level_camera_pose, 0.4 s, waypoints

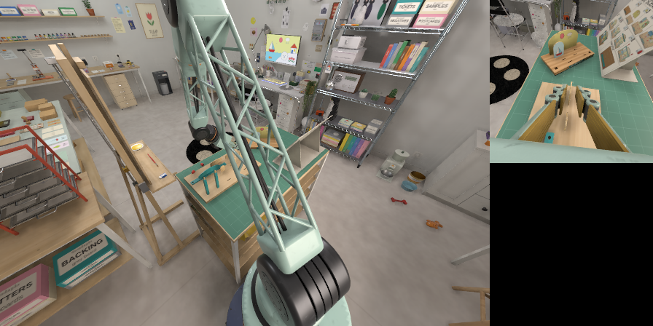R -43 628 849, 51 70 50, 70 1 -71, 24. Camera 770, 0 67 74, 100 0 0
R489657462551570550570501429024

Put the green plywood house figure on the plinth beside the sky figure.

R490661464551571549570500428028
